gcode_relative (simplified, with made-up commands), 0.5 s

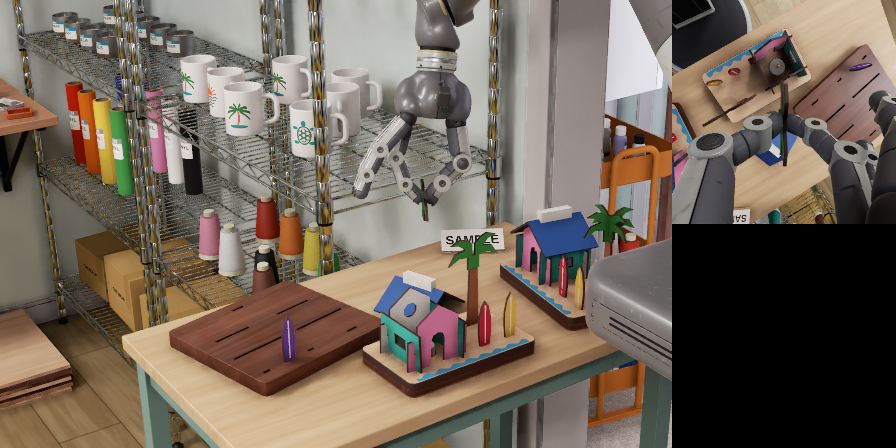R 510 168 248, -20 25 -95, 48 87 13, 0, tips 0 -11 175, 30 94 176, 0 9 177, -30 95 176. Camera -804 1005 837, 82 -43 -38, -48 -88 -4

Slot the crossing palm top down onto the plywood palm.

G91 G1 X-22.2 Y-41.1 Z-4.9 A0.0 B0.3 C19.6 S0.0
